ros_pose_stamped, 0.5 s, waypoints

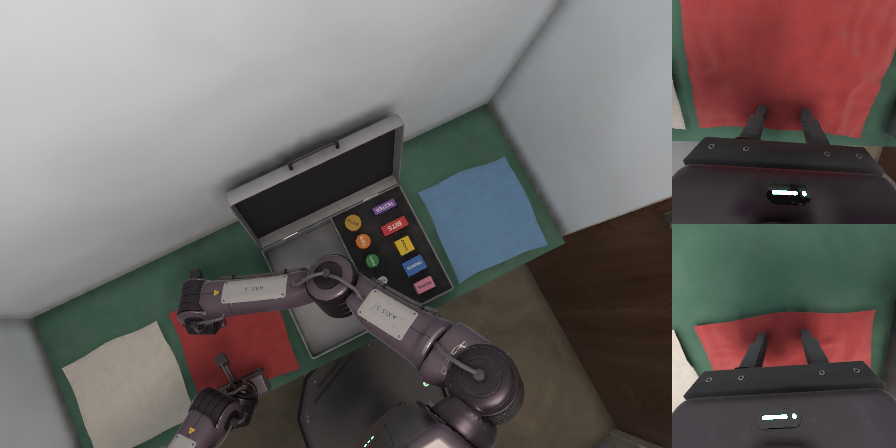R 544 -2 815, 15 -8 -98, -45 -89 0, 49. L 374 83 815, 15 -8 -99, -46 -89 0, 50. Base. Camera 302 -159 2110, 11 -14 -98, -77 -64 0
right_pose: {position: {x: 0.5440, y: -0.0021, z: 0.8145}, orientation: {x: 0.970, y: -0.229, z: 0.084, w: 0.021}}
right_gripper: {position: 0.0492}
left_pose: {position: {x: 0.3739, y: 0.0833, z: 0.8146}, orientation: {x: 0.969, y: -0.234, z: 0.083, w: 0.019}}
left_gripper: {position: 0.0498}
base: {forward: 0.0000, left: 0.0000, turn_left: 0.000}

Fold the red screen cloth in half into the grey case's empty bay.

right_pose: {position: {x: 0.5446, y: -0.0028, z: 0.8110}, orientation: {x: 0.969, y: -0.230, z: 0.085, w: 0.023}}
right_gripper: {position: 0.0412}
left_pose: {position: {x: 0.3750, y: 0.0829, z: 0.8125}, orientation: {x: 0.969, y: -0.233, z: 0.084, w: 0.020}}
left_gripper: {position: 0.0419}
base: {forward: 0.0001, left: 0.0000, turn_left: 0.000}
